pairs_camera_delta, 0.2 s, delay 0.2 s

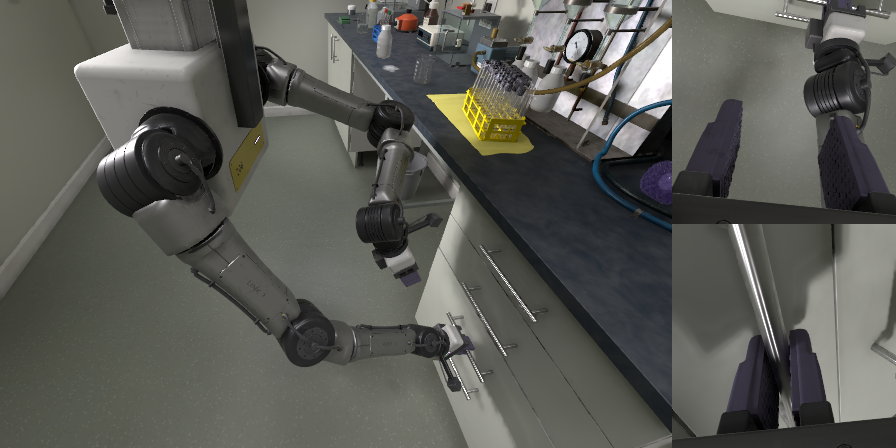R 354 332 847, 85 25 47, -50 70 52, 12. L 162 102 704, 45 60 66, 18 67 -72, 52. Base. Camera 1320, 1 -74 -67

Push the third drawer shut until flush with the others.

R: position x=+7 y=-1 z=+1 rotation rx=-0.7 ry=+0.3 rz=+0.4 grip=-11 | L: position x=-1 y=+0 z=+0 rotation rx=+0.0 ry=-0.1 rz=+0.1 | base forward=+0 left=+0 turn_left=+0.0
